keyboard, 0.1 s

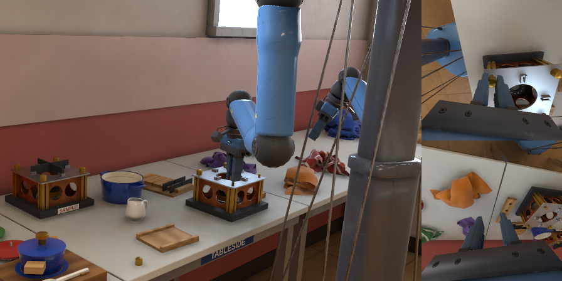R 381 385 1847, -39 91 15, -35 0 -94, 34. L 102 477 1598, 0 100 0, -56 0 83, 17. Base. Camera 613, 2 23 97, 100 -7 0

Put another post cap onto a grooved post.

L> a1 f1 x17
